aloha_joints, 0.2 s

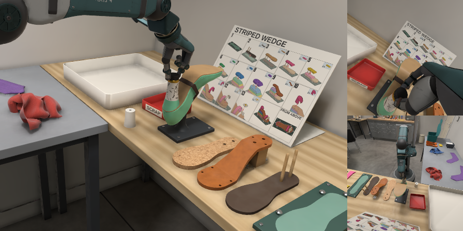R joints 8 37 61 45 15, 766 -76 995, 5 15 -99, 94 -35 0, 12, tips 15 28 124, 19 65 125, 6 45 63. Torso joints 474. Camera -38 -565 1326, 77 46 -44, 54 -84 8
[0.141, 0.640, 1.060, 0.781, 0.267, 0.12, 0.015, 0.028, 0.124, 0.019, 0.065, 0.125, 0.006, 0.045, 0.063, 0.474]

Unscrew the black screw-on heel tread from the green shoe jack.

[0.132, 0.662, 1.015, 0.818, 0.111, 0.00, 0.024, 0.055, 0.113, 0.020, 0.039, 0.115, 0.006, 0.045, 0.063, 0.474]
